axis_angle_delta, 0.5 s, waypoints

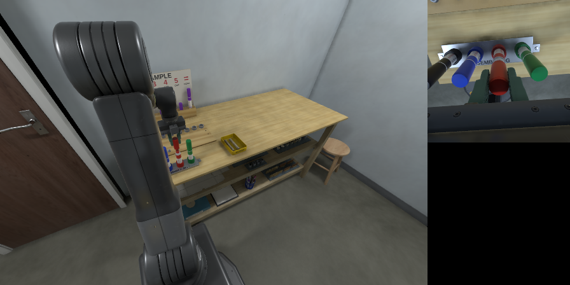R 492 -135 992, 0 0 -100, -2 -100 0, 26. Base. Camera -94 -39 1471, 68 -35 -65, -46 -89 0

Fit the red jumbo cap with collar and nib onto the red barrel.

position: -0.5 0.0 -1.2; rotation: 0.05 1.00 -0.03 0.3; gripper: 0.1
base: 0.0 0.0 0.0
